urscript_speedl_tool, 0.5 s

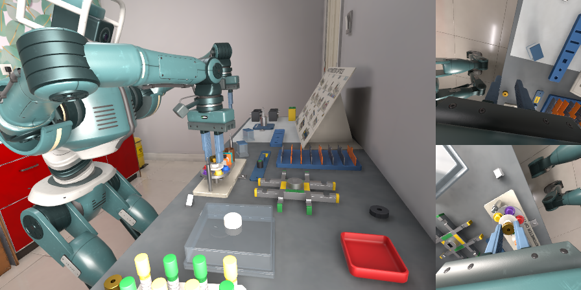R -27 208 592, 0 100 0, -84 0 55, 23. L 18 143 960, -1 100 1, 95 1 -30, 30. Base. Camera 290, -2 29 96, 100 8 0

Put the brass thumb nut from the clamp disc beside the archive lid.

speedl(in_tool([-0.001, -0.002, 0.000, 0.00, 0.00, -2.03]), a=5) # right
rq_move(255) # right
speedl(in_tool([0.000, 0.000, 0.000, 0.00, 0.00, 0.00]), a=5) # left
rq_move(186) # left
set_base([0.000, 0.000, 0.000])
